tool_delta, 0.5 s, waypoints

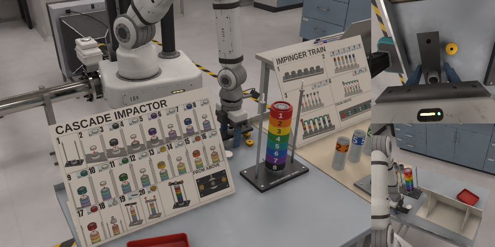R 128 666 1026, 1 100 0, 50 -1 -87, 57. Base. Camera 683, -2 51 86, 100 3 0

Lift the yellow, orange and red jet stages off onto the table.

R509525325500500564516
